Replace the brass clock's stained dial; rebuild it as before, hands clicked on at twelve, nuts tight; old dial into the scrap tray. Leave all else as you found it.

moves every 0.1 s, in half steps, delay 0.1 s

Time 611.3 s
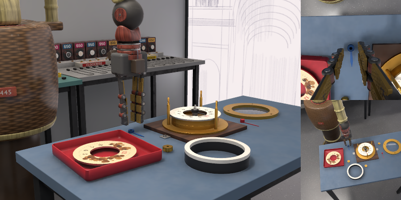C514 R483573501500600500575500566031e447405518

R498508501
R498516501
R497522499
R499520498499500498470
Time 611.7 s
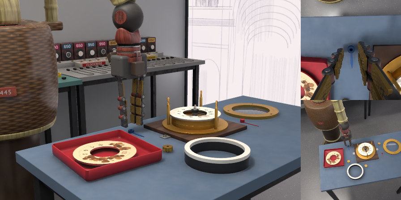C514 R482574501500600500575500566031e448407517

R496518502
R496510502
hold
R498498501
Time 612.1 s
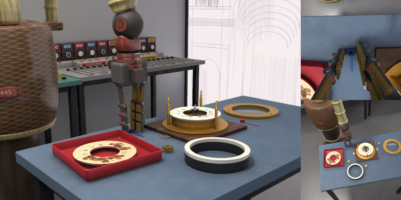C514 R483579501500600500575500566025e449411516

hold
hold
hold
hold
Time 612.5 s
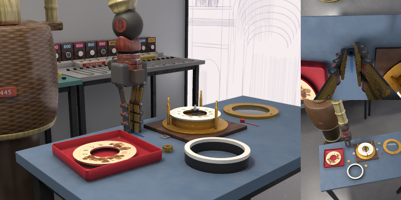C514 R483579501500600500575500566015e449411516

R498486501
R498470501
R498446501
R501424502
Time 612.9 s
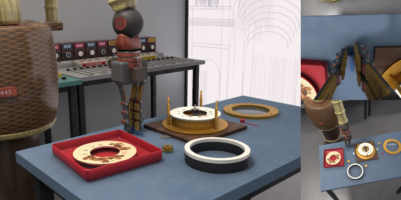C514 R483578501501600500575500566015e448409517

R513406502
R526398506
R549408510501502502500
R570428512
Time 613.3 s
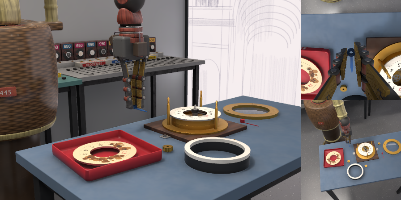C514 R486559501501600500575499566015e441396522

R592460514
R604484516
R607496517
R605498518
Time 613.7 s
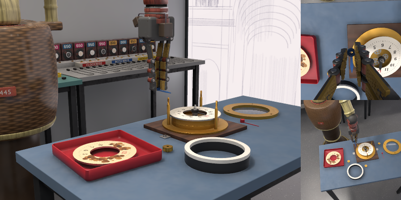C514 R504550504499600500576500565015e446395526

R595512517501502497500
R581526515
R549542510
R519544506
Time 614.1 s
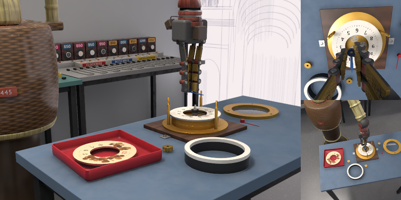C514 R525553507499600500576501565015e457405528

R498532501
R496514500
hold
hold
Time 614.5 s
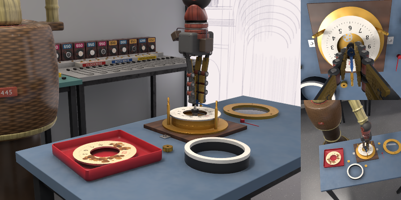C514 R528560508500600500576500565015e460411527

hold
R498502501
R497504499
R496506500
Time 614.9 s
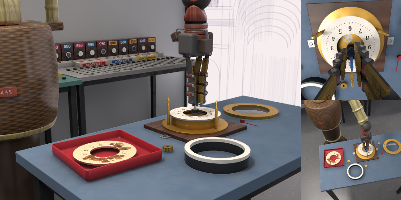C514 R528561508500600500576500565015e461412527

R496506500499498498500
R496504502
R496502502
R498500501
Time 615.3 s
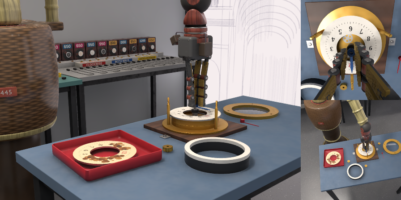C514 R528563508501600500576499565015e461413527

R498502501
hold
R498496501500500500500
hold
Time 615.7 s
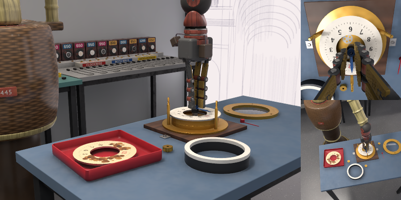C514 R528564508501600500576499565015e462414527

hold
R498500501
R498504501500500500510
R498504501500500500508
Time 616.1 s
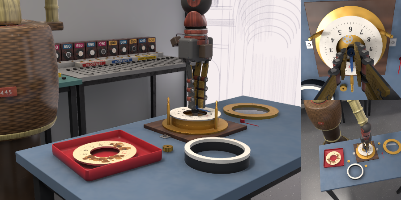C514 R528564508500600500576500565015e462414527

hold
hold
hold
hold
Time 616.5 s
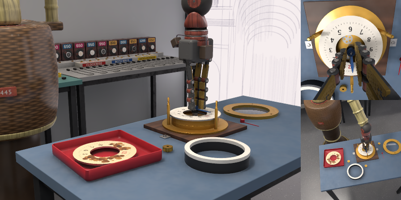C514 R528565508500600500576500565020e462415527

hold
R494494501
hold
hold
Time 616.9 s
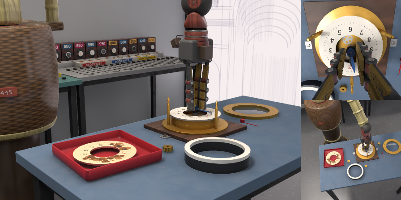C514 R528565508500600500576500565023e462414527

hold
R498488501
R499478503
hold
R496490502
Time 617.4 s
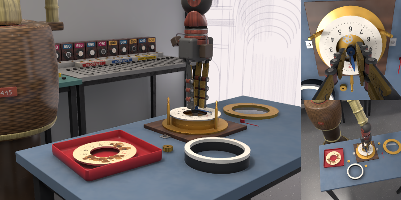C514 R528564508500600500576500565023e462413527

hold
hold
R498496501500500500487
hold
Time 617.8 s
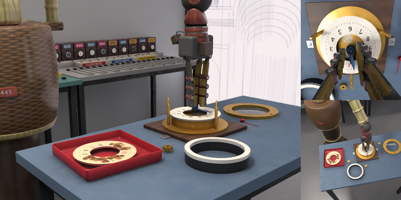C514 R528563508500600500576500565023e461413527

hold
hold
hold
hold
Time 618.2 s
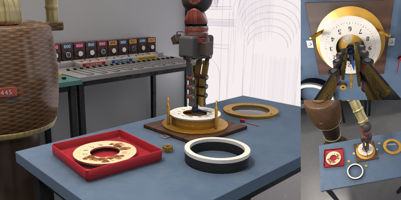C514 R528563508500600500576500565010e461413527

hold
hold
R497500499
R497504499
R496504502
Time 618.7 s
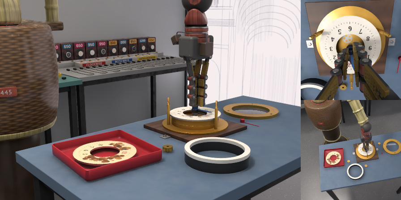C514 R528563508500600500576500565009e462413527

R496502502
hold
hold
R496504502500514500500
R496504502500526500500
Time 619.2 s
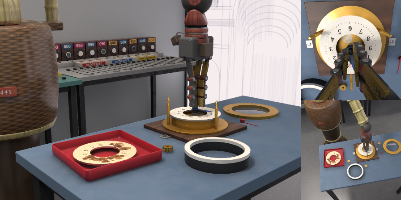C514 R528563508500600500576500565009e462414527

R496504502500520500500
hold
R496504502500502500500
hold
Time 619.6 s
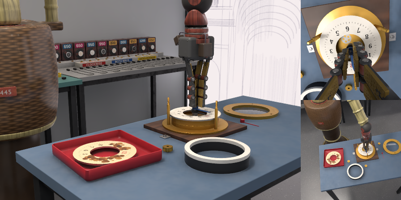C514 R528563508500600500583500556009e462414527

hold
R494510501
R492516502
R490524503
R488528504
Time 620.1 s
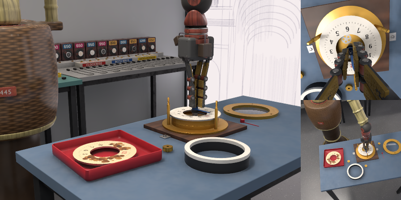C514 R528564508500600500583500555009e462414527

R487534505
hold
R490526503501500502497
R495514503
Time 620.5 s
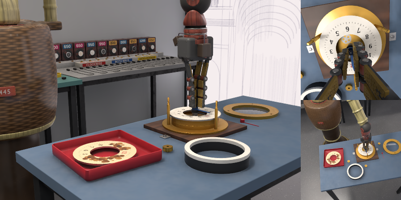C514 R528564508501600500583499555009e462414527

R496504502
R496494502500500500515
R496492502
hold
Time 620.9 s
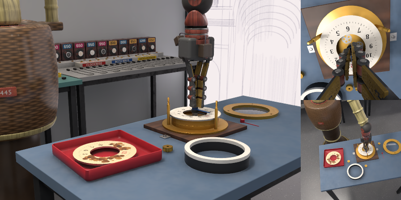C514 R528564508500600500583500555003e462414527

hold
hold
hold
hold
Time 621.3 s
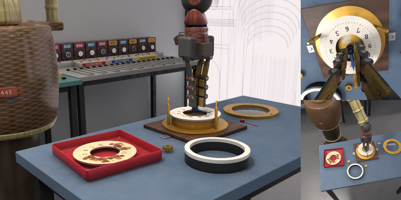C514 R528563508500600500583500555017e462413527

hold
hold
hold
R496504500
R496510500500500500476
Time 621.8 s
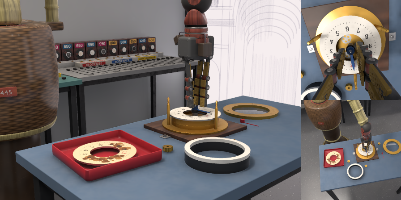C514 R528563508500600500583500555024e462413527

R496508500
hold
R496496502
hold
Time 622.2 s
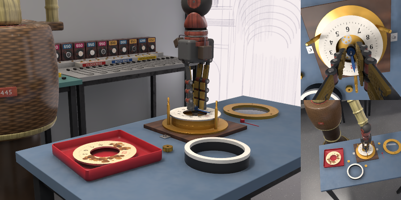C514 R528565508500600500583500555018e462414527

hold
hold
hold
hold
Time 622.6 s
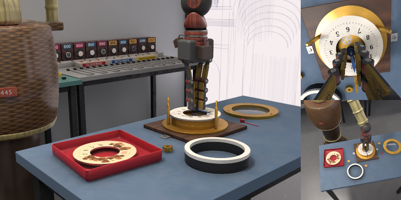C514 R528565508500600500583500555015e462414527

hold
R496494502
hold
R496492502
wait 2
R496494502500500500510
R496496502500500500509
hold
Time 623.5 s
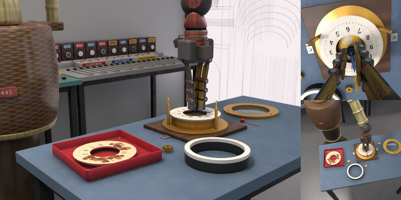C514 R528565508500600500583500555015e462414527

hold
R498496501
hold
hold
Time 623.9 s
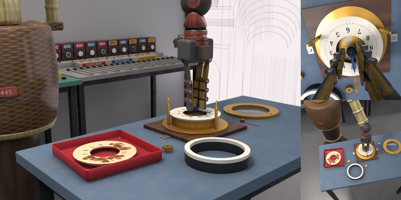C514 R528565508500600500583500555024e462414527

hold
hold
R496486502
R496472502500500500503
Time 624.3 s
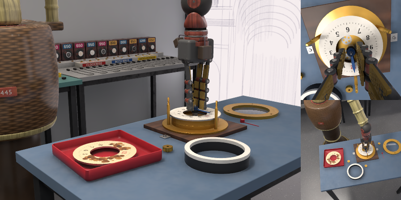C514 R528565508500600500583500555024e462414527

R498448501
R504432503500498500500
R532434512500494500500
R560450527500494500500
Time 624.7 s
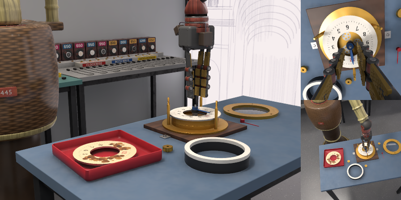C514 R529554508500600500583500556027e459408528

R584472534500494500500
R593490538500494500500
R595498537500494500500
R591504537
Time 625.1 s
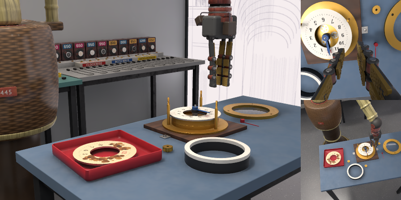C514 R545550514500600500580500560027e465413532

R576526532501496497500
R558556528501494497500
R536578517499494498500
R521586509499494498500
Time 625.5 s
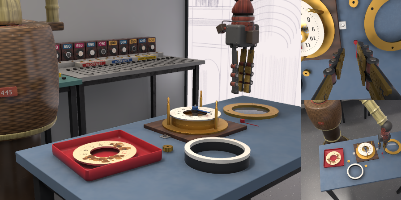C514 R562556521499600500578501562027e475428536

R507572505501496497500
R499548503
R498518501
hold
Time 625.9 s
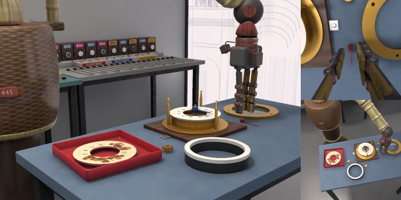C514 R566572522500600500576500565027e479442536

hold
hold
hold
R496498500
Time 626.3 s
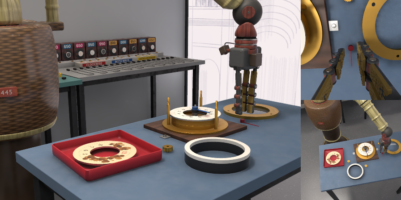C514 R566573522500600500576500565027e479443536

hold
hold
hold
R496506500
R496518500
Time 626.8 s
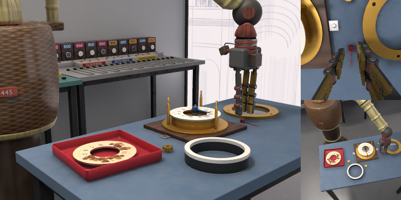C514 R566573522500600500576500565027e479443536

R496526500
R498522501499500498473
R496516502
R496508502
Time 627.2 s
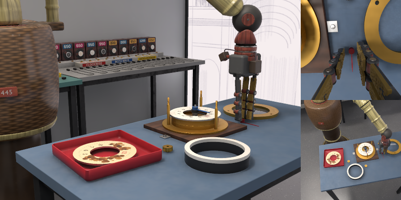C514 R566577522500600500576500565027e479447536

hold
R496498500
hold
hold
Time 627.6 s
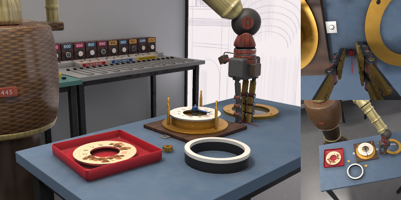C514 R566580522500600500576500565021e480448536

hold
hold
hold
hold
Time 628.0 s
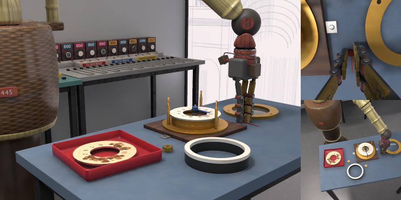C514 R566580522500600500576500565011e480448536

R496494502
hold
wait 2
R496482502
R496468502
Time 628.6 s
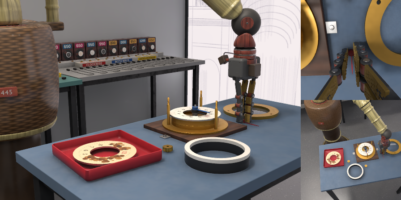C514 R566580522500600500576500565011e480448536

R498444501
R494426501
R496404500
R489396497
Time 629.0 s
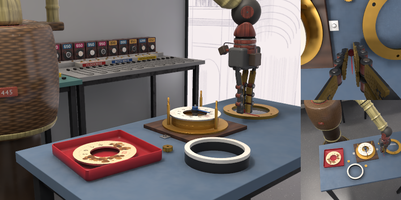C514 R566570522501600500576499565011e478440536

R469404489
R442424481
R419456471501502502500
R403482464
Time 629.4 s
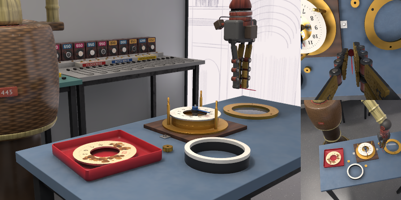C514 R560551520501600500576499565011e471422535

R395498461
R398500462
R404514466
R417530472
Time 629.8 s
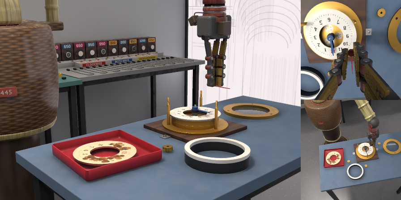C514 R542550513501600500577499564011e462409531

R448544485
R480546493
R496532500
R498514501
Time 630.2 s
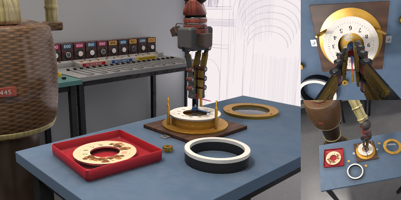C514 R528558508500600500577500564011e460410527

R498498501
hold
hold
hold
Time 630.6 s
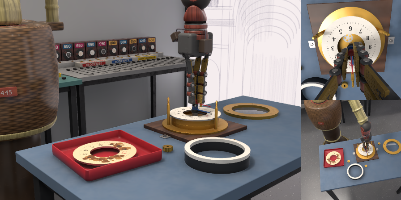C514 R528561508500600500577500564011e460411527

hold
hold
hold
R498496501
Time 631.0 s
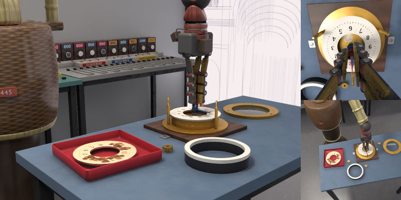C514 R528561508500600500577500564011e460411527

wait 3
R496500502
R496502502
R496504502
R496502502
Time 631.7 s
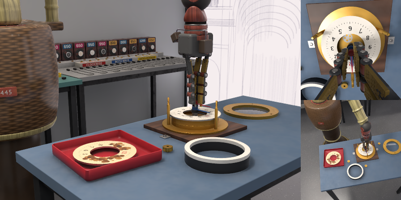C514 R528561508500600500577500564011e461412527

R496502502
R498500501
hold
R496498502
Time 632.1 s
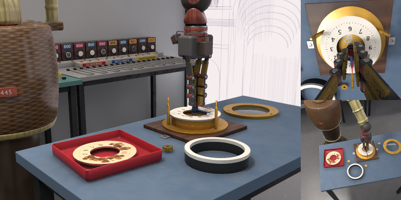C514 R528563508500600500577500564011e461413527

hold
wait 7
R496498502500500500510
R496498502500500500508
hold
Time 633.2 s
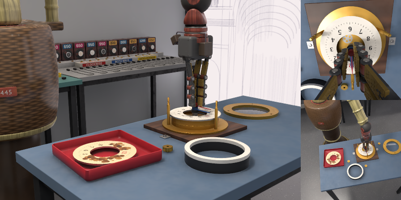C514 R528563508500600500577500564011e461413527

hold
hold
hold
hold
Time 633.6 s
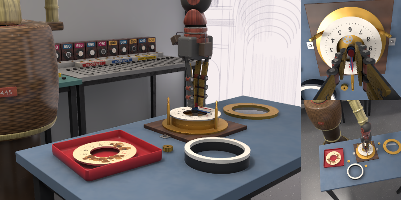C514 R528563508500600500577500564018e461413527

R497496499
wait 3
R498486501
R499476503
hold
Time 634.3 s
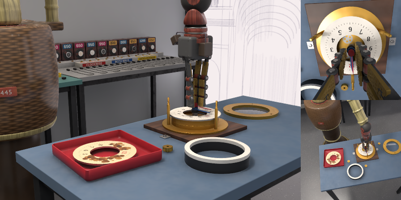C514 R528563508500600500577500564019e461413527

R496492502
hold
hold
hold
